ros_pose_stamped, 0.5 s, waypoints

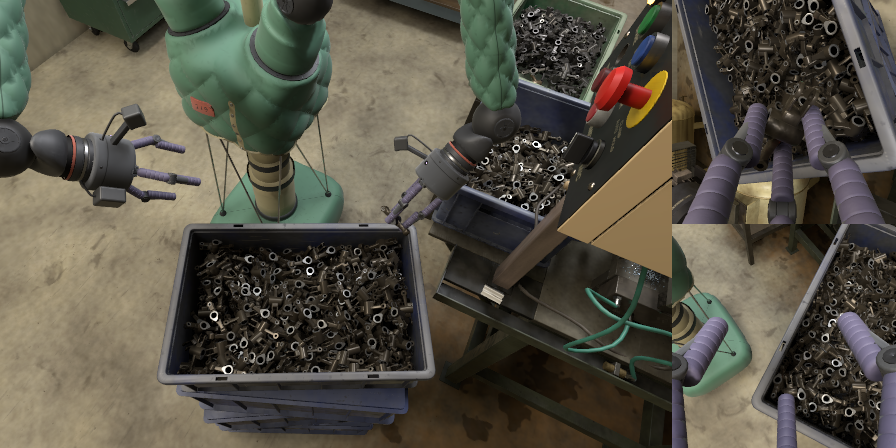R 469 188 299, -60 48 -65, 19 87 46, 82. L 309 534 198, 60 -36 -71, -76 -53 -37, 29. Camera 730 590 871, -46 -20 -87, -46 89 4
right_pose: {position: {x: 0.4690, y: 0.1878, z: 0.2992}, orientation: {x: -0.011, y: -0.907, z: -0.259, w: 0.331}}
right_gripper: {position: 0.0823}
left_pose: {position: {x: 0.3089, y: 0.5340, z: 0.1977}, orientation: {x: -0.788, y: 0.486, z: -0.378, w: 0.004}}
left_gripper: {position: 0.0288}

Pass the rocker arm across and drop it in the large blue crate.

right_pose: {position: {x: 0.4490, y: 0.2643, z: 0.2462}, orientation: {x: -0.017, y: -0.756, z: -0.406, w: 0.513}}
right_gripper: {position: 0.0715}
left_pose: {position: {x: 0.3524, y: 0.3858, z: 0.2301}, orientation: {x: -0.602, y: 0.472, z: -0.644, w: 0.006}}
left_gripper: {position: 0.0001}
